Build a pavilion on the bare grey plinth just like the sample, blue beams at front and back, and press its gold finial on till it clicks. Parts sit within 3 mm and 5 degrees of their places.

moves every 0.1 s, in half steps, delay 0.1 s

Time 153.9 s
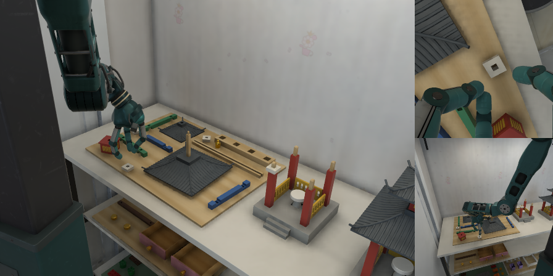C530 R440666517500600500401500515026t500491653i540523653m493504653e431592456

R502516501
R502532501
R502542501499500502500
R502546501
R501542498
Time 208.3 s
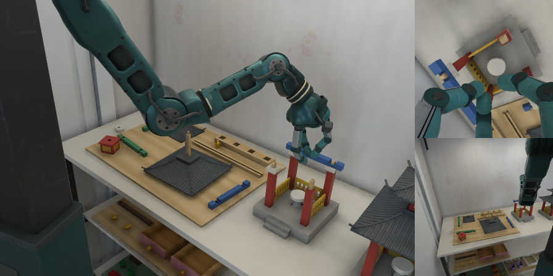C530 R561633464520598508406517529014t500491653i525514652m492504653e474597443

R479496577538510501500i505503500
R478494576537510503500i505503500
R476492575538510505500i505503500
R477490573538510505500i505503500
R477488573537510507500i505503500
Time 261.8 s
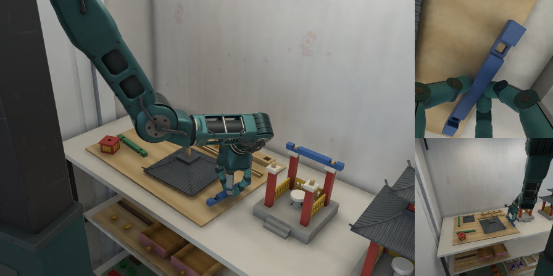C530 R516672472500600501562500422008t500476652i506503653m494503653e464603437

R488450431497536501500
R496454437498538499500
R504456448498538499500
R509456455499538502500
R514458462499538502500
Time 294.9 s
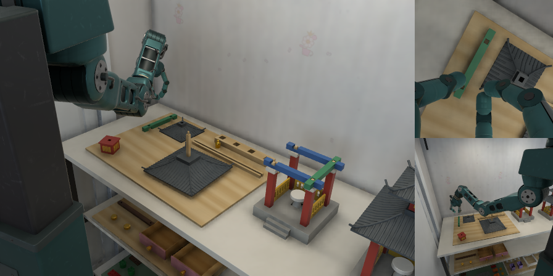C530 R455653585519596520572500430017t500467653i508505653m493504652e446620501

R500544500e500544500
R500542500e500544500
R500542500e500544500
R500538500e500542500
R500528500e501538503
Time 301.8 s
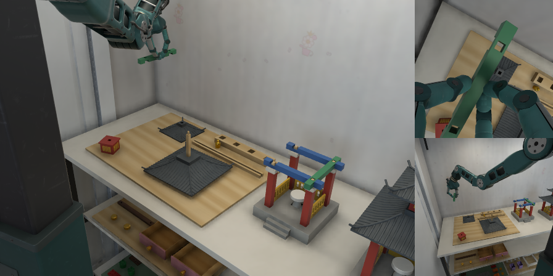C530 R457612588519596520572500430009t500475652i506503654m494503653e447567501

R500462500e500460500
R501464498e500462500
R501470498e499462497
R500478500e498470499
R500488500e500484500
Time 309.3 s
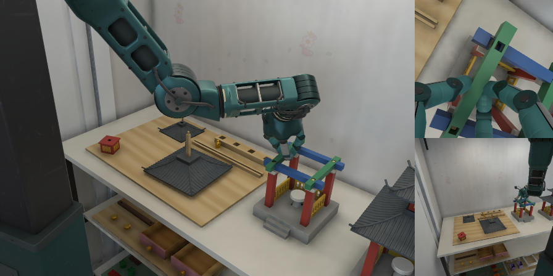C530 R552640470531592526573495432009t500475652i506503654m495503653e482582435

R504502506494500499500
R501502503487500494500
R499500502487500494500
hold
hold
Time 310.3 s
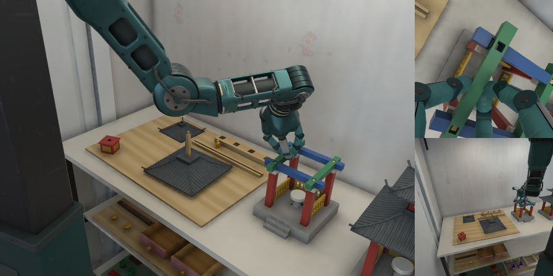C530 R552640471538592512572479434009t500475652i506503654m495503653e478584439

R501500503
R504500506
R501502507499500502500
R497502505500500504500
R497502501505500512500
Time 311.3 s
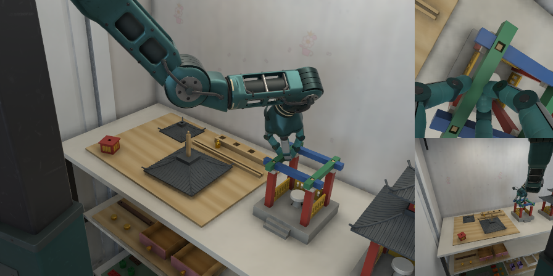C530 R553642471523596517574494433009t500475652i506503654m495503653e488577438

hold
R497502501
hold
hold
Rt500493500i485491491
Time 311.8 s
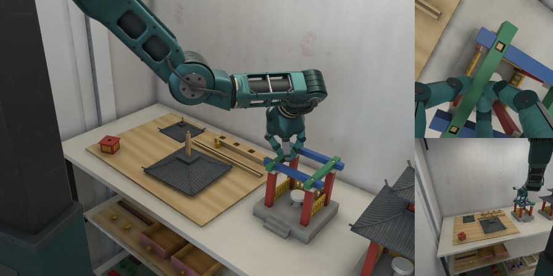C530 R552642472522596517574494433009t500475652i506503654m495503653e489577438

Rt500495499
Rt500495498
Rt500494499
Rt500494501
Rt500497502
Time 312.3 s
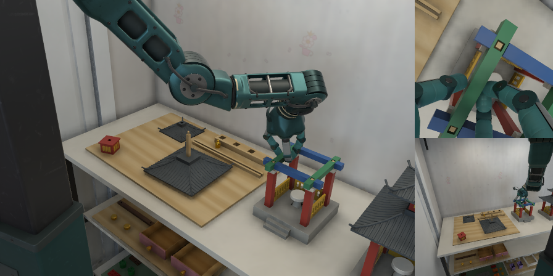C530 R552642472522596516574494433014t500467651i506503654m495503653e488577438

hold
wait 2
R504500497
R504498496
R504488496
R498474499
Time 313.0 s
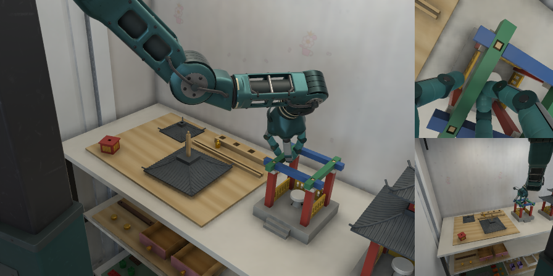C530 R553642471522596517574495433015t500465652i506503654m495503653e489576438

R479466512499500502500
R457464528497498505500
R432474542495498506500
R416488552494498508500
R407496556493498510500
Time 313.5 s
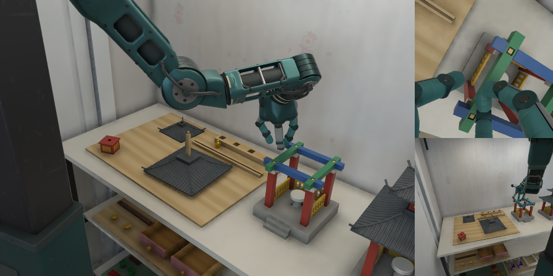C530 R542634477519597514575495434015t500465652i506503654m495503653e479583441

R407498556493500510500
R407500556493500510500
R407500556493498510500
R409500557493498510500
R409500557495498511500
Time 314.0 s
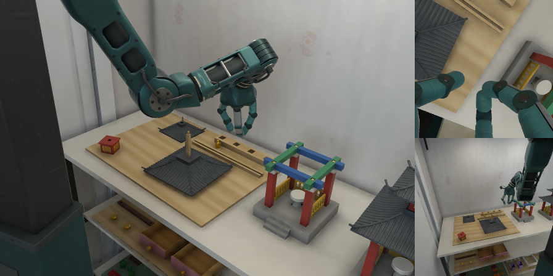C530 R516634492510599507576497435015t500465652i506503654m495503653e466589447

R407500556495498511500
R410502555496498509500
R414514551496498509500
R423526546496498509500
R450538529496500507500
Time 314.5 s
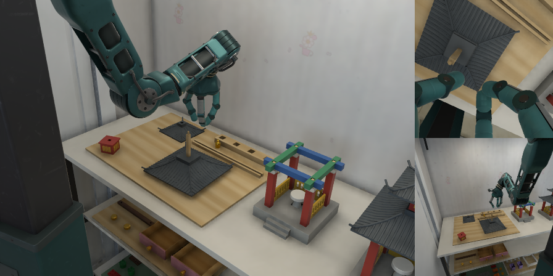C530 R494635506503600502577499436015t500465652i506503654m495503653e458591450

R478542513
R496528504
hold
hold
hold
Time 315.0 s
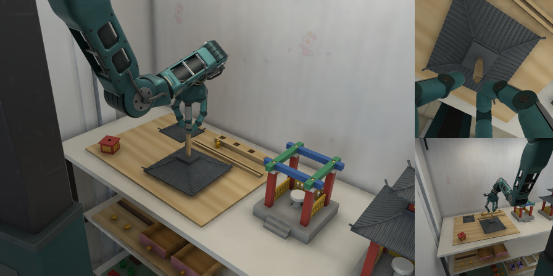C530 R487643510500600500577500436015t500465652i506503654m495503653e456591451

R501516498
R503534499
R503542499498500499500
R502542501
R502540501
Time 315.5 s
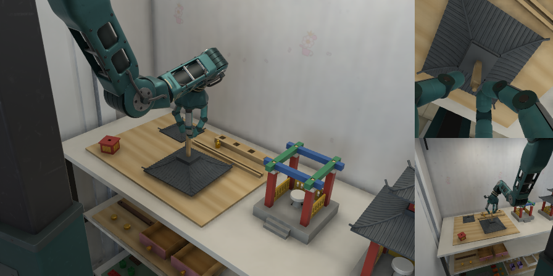C530 R488650510500600500577500436015t500465652i506503654m495503653e456591451

R500534500
R496520503
R494508504
R496502503
hold
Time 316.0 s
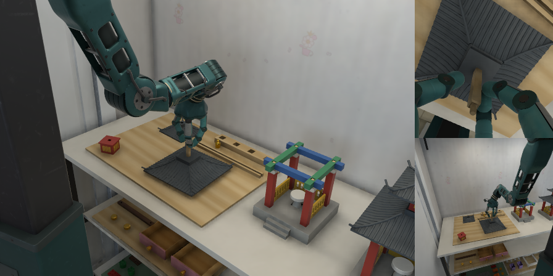C530 R487656510500600500577500436015t500465652i506503654m495503653e456591451

hold
Rt500505500i498499498m501499499
hold
Rt500505500i499499498m501499499
Rt500505500
Rt500505500i498499499
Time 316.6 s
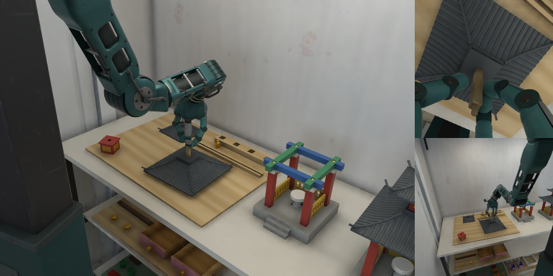C530 R487656510500600500577500436013t500472652i507504654m494504653e456591451

Rt500505500
Rt500505500
Rt500505500
Rt500505500
Rt500501500i497498498
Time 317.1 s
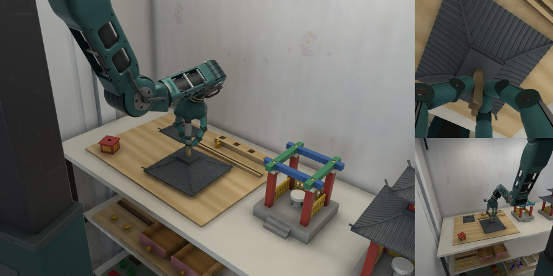C530 R487656510500600500577500436008t500479653i508504654m494504653e456591451

Rt500506497i489494493m510494494
Rt500514493i480488486m520489486
Rt500521489i472484477m527484477
Rt500519490
Ri473484478
R500492500
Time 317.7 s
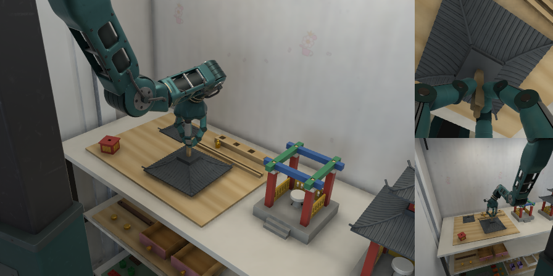C530 R487656510500600500577500436004t500482651i505503652m495503652e456591451

R500480500
R500458500
R504436497500502500500
R510418494500506500500
R516412490500510500500
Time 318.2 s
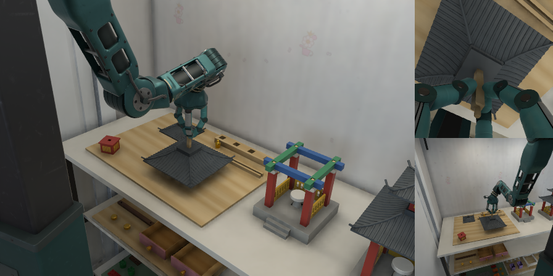C530 R488646510500600500576500435004t500482651i505503652m495503652e455591451

R524416483500516500500
R531424478499522502500t500509495m527485479
R540432473499526502500
R549438469500530500500t500493506i499499500m501499500
R554446464498534499500
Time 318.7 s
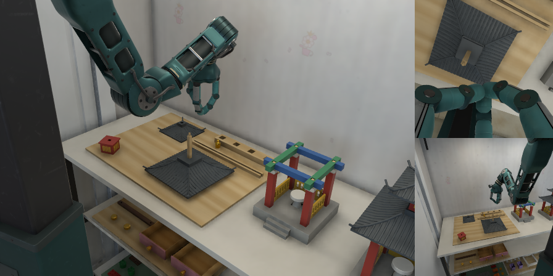C530 R496624504500600500563500422000t500492647i505503652m495503652e459590451

R556454463497536501500t500496505
R554464464499536502500t500501502
R536480478500522500500t500504500
Rt500506500
R500500500t500505500
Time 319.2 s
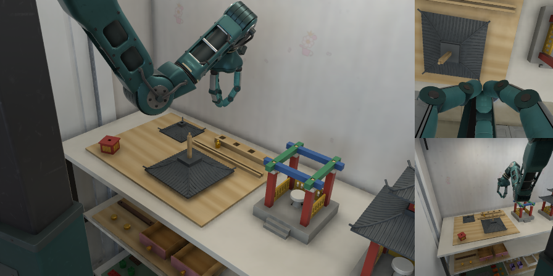C530 R508615496500600500540500408001t500490653i507504654m493504654e466588449

Rt500505500
R500500500500500500500t500493499i500500499m499500499
Rt500493499
Rt500493499
Rt500491499
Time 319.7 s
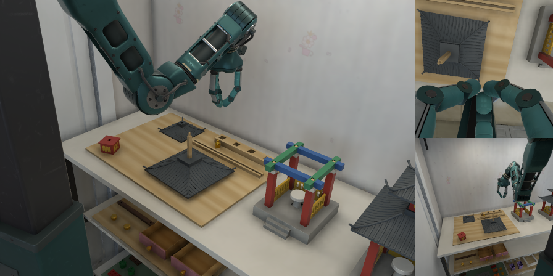C530 R508615496500600500540500408005t500485652i508504653m492504653e466588449

Rt500490499
Rt500489500
Rt500492501
Rt500496501
hold
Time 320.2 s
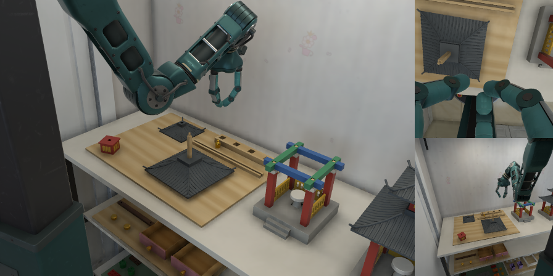C530 R508615496500600500540500408014t500471652i507504653m492505653e466588449

hold
R491500504500496500500
R481502511500490500500
R466526519500482500500
R453552526500476500500
R445568530500472500500
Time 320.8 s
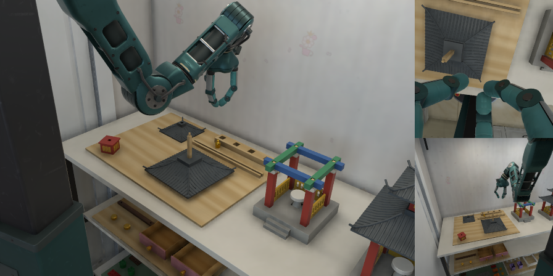C530 R503619499500600500549500413015t500471653i508504653m492505653e462589449

R444572532500470500500
R445574530500472500500
R451570527503474499500
R470558516503484499500
R487544507502494501500
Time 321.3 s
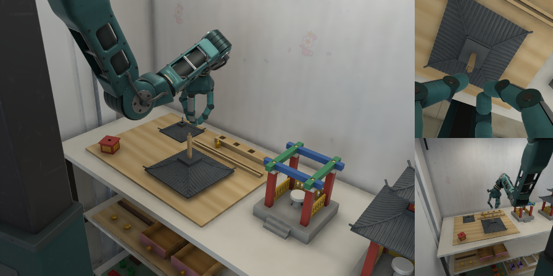C530 R489638507500600500569500428015t500471653i508504653m492505653e454592449

R496524503
R500506500500500500500
hold
hold
R501516498
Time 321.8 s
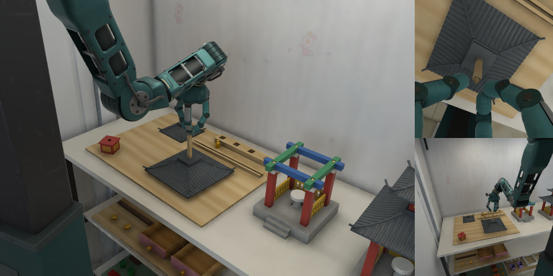C530 R488642508500600500570500429015t500471653i508504653m492505653e454592449

R504534497
R502544496
R501544498
R500542500
R499534502
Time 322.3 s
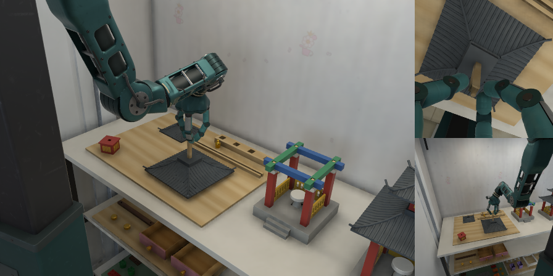C530 R488652507500600500570500429015t500471653i508504653m492505653e454592448

R498520504
R496508504
R496502504
hold
hold
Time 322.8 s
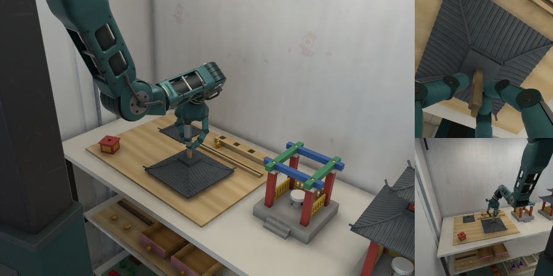C530 R488656508500600500570500429015t500471653i508504653m492505653e454592449

hold
Rt500506500i496498500m504498500
hold
Rt500506500m504498499
Rt500506500
Rt500506500i497498498
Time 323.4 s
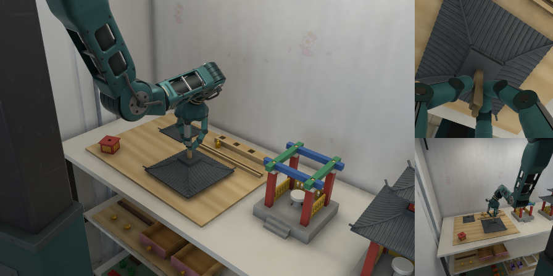C530 R488656508500600500570500429008t500478653i507504654m493504654e454592449

Rt500506500
Rt500507496i487492492m512493492
Rt500515492i477487484m522487485
Rt500521487i470483475m529483476
Rt500520489i471483476
Rm528484477
R500492500
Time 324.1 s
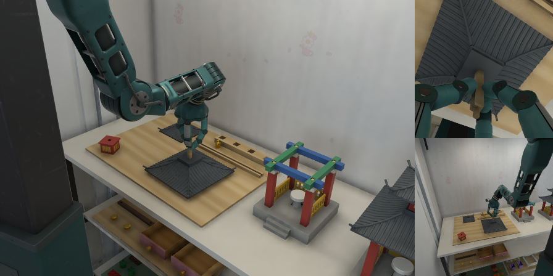C530 R488656508500600500570500429003t500482652i505503653m495503653e454592449

R500480500
R503456499
R505434498502502501500
R510418494502506501500
R517412488500510500500
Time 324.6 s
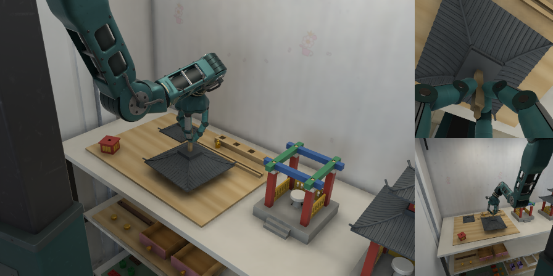C530 R488646508500600501569501428003t500482652i505503653m495503653e454592448

R527414482500516500500
R536418478500522500500
R545426473499528502500
R552434468497532501500
R557444462498534499500
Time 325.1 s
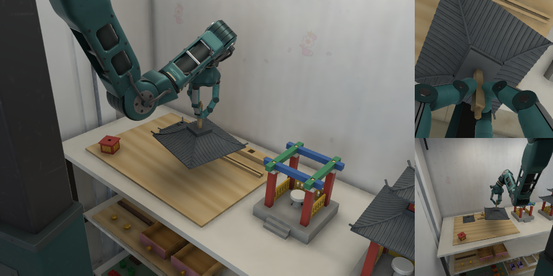C530 R498624502500600501554501416003t500482652i505503653m495503653e460590448

R560454461500536500500
R562464462500538500500
R562472462500538500500
R563478460500538500500
R562482462500538500500
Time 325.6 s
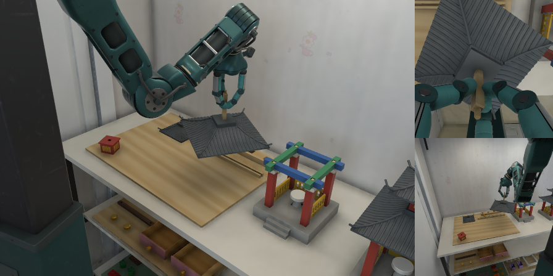C530 R513615492500600501525501403003t500482652i505503653m495503653e467588447

R562484462498538499500
R563488460498538499500
R563490460500538500500
R562488462501538498500
R562488462501538498500
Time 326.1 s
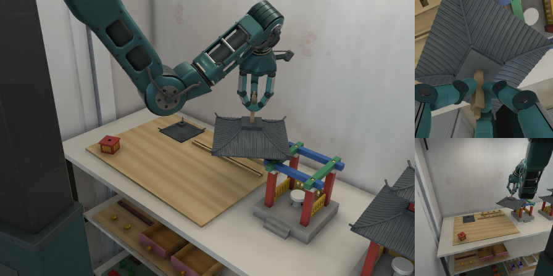C530 R530611482499600500489500401003t500482652i505503653m495503653e474585444

R562490462500536500500
R562490462498536499500
R563488460499538497500
R560488461501538498500
R557492462500536500500
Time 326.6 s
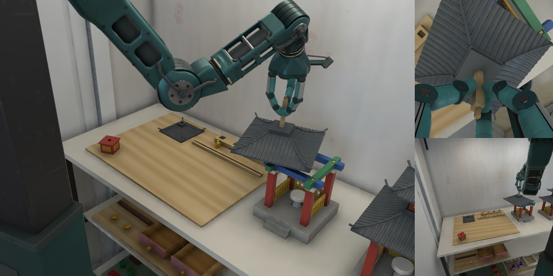C530 R549609470499600500452500412003t500482652i505503653m495503653e484580440

R550496467498530499500
R539502475499524497500
R525510486501516498500
R513516493501508498500
R504512497
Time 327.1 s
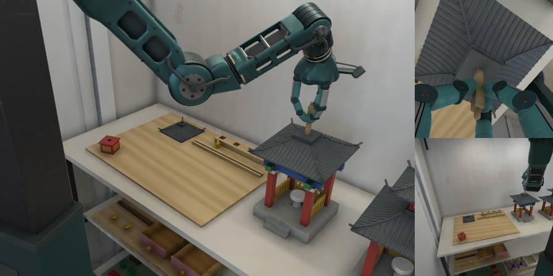C530 R560610463499600501433500425003t500482652i505503653m495503653e488577439

hold
hold
hold
hold
R497500501497500501500
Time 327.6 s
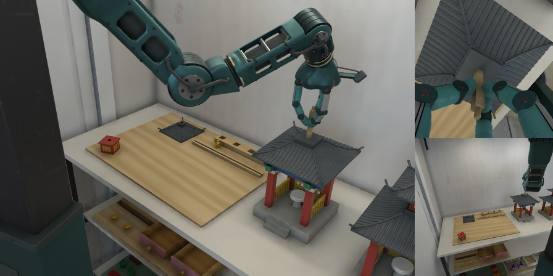C530 R560612463500600501433500426003t500482652i505503653m495503653e488577438

R497504501496500504500
R498504499496500504500
R498504499498500504500
R498506499499500502500
R500506500
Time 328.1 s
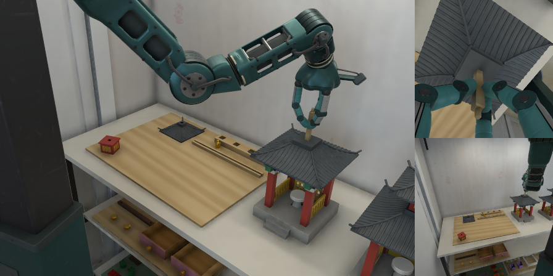C530 R560613463497600498433496426003t500482652i505503653m495503653e489577439

R500508500
R498508499
R498504499
R500500500
R500502500
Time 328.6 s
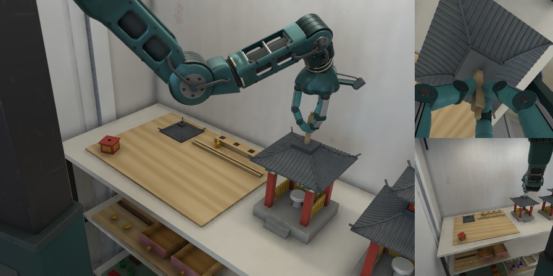C530 R560616463496600497433496426003t500482652i505503653m495503653e488577439

R498504499
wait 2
R500498500
hold
R500500500t500501498
Rt500492498
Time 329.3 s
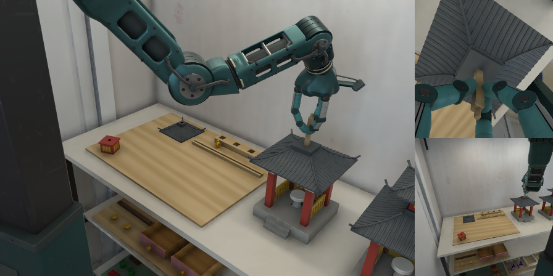C530 R560617463496600497433496426003t500482652i505503653m495503653e488577439

Rt500493497
Rt500493497
Rt500493501
Rt500496503
hold
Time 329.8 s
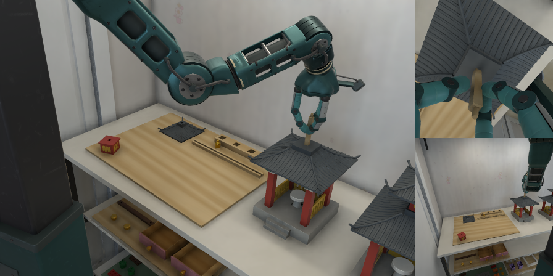C530 R560617463497600498433496426010t500471650i505503653m495503653e488577439

Rt500501502
hold
hold
hold
R496500498
R494496495
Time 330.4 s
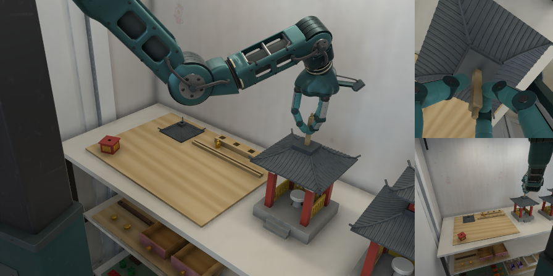C530 R560617463497600498433496426010t500471652i505503653m495503653e488577439

R496482496
R498466499
R500456500
R500452500
R500456500
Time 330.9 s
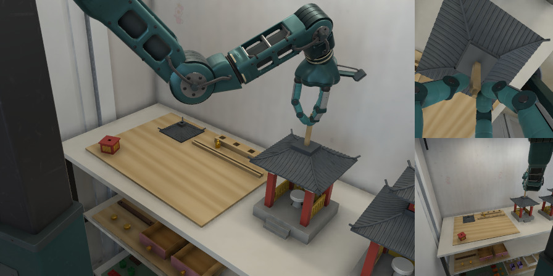C530 R559609462497600498433496426010t500471652i505503653m495503653e489576439

R500462500
R500478500
hold
hold
Rt500487500i488493491m510494492
Rt500480502i502501499m498501499
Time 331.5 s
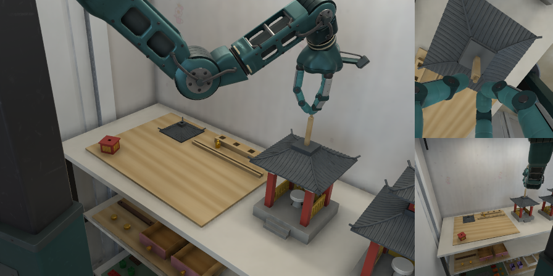C530 R559603462497600498433496426011t500471652i505503653m495503653e491574439

R500498500t500479502i502501499
Rt500479500m499500500
Rt500482498
hold
hold
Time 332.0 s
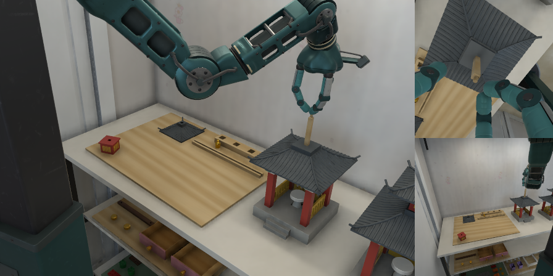C530 R559603462497600498433496426037t500438653i507504653m492505653e491574439

hold
hold
R488492514501494498500
R472488533501486498500
R452500552500476496500
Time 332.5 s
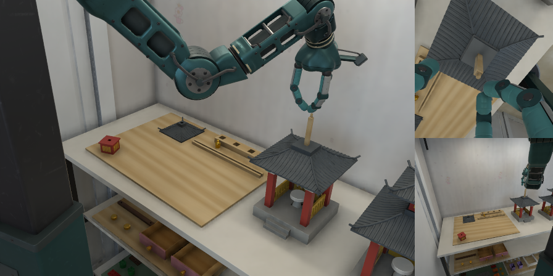C530 R557601464497600498436497424039t500435652i507504653m492505653e491574440

R435518568501468494500
R427532575504464493500
R426536572504464493500
R422538566504464493500
R422540562504464493500
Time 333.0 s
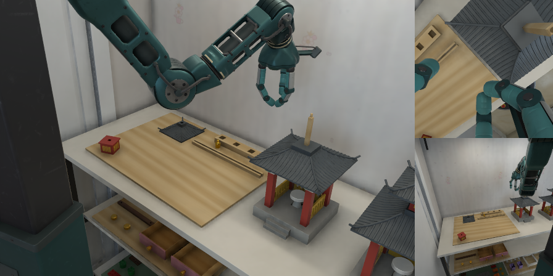C530 R539608483504600500462501408039t500435652i507504653m492505653e479583445

R421540559503464495500
R419540558503464495500
R416538556505464494500
R415540554505464494500
R414540551504464493500
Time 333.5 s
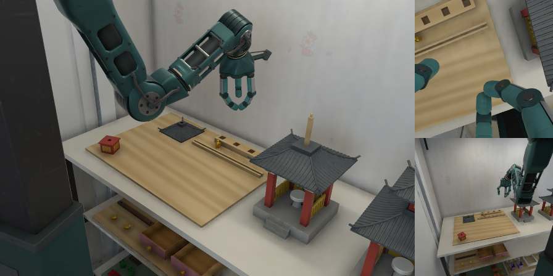C530 R517619498510599505495506400039t500435652i507504653m492505653e462590446

R413538548504464493500
R413538548503464495500
R414540546503464495500
R414540546504464493500
R412538546504464493500
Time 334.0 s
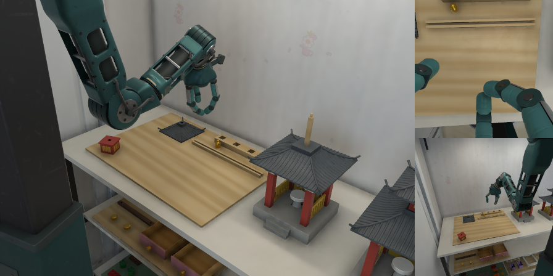C530 R492630513515598512533507406039t500435652i507504653m492505653e447595442

R411538545504462496500
R411540543504462496500
R411540540504464493500
R409538539504464493500
R408538537504464496500
